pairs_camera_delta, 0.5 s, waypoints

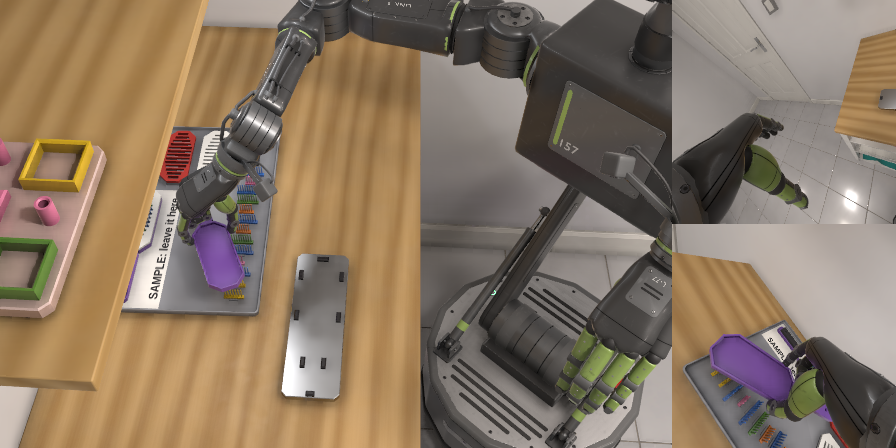R -212 16 1264, 0 62 79, -94 28 -21, 37, tips 15 10 125, 16 80 125, 6 45 63, -10 42 57, -22 41 51. L 286 139 820, 1 61 79, 70 -57 43, 96, tips 15 12 123, 21 -106 124, 4 -106 125, -13 -107 122, -28 -104 102. Base. Camera 1087, -1 -61 -79

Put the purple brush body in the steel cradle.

R: position x=+56 y=+26 z=-21 rotation rx=-0.7 ry=-24.0 rz=-30.7 grip=-15 thumb thumb_x=+1 thumb_y=+18 thumb_z=-2 index index_x=+2 index_y=-19 index_z=-3 middle middle_x=+0 middle_y=+0 middle_z=+0 ring ring_x=-1 ring_y=+1 ring_z=-1 little little_x=+0 little_y=+0 little_z=+0 | L: position x=+0 y=+1 z=+0 rotation rx=+0.0 ry=-0.1 rz=+0.0 | base forward=+0 left=+0 turn_left=+0.0
